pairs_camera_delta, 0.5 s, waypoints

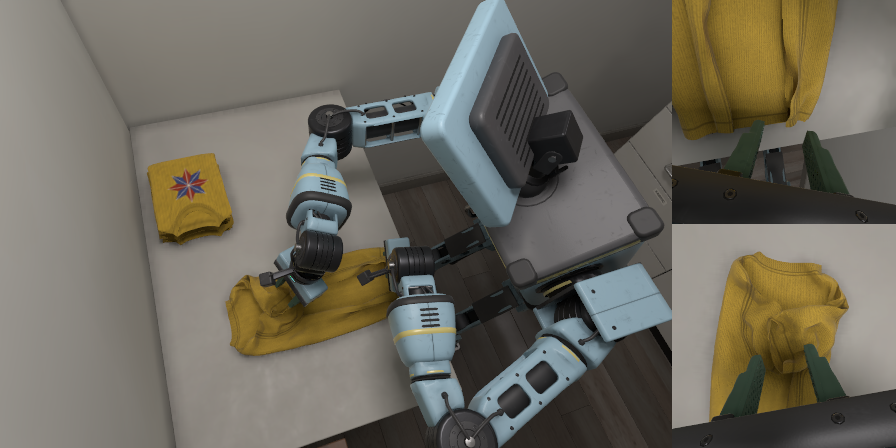R -107 150 976, -37 48 80, -59 -79 20, 42. L 126 96 1056, -9 9 99, -10 -99 8, 42. Base. Camera 1053, 8 -45 -89

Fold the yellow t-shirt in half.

R: position x=+81 y=-91 z=+34 rotation rx=+1.2 ry=-5.8 rz=-28.4 | L: position x=+19 y=+29 z=-33 rotation rx=-12.7 ry=+8.6 rz=+30.6
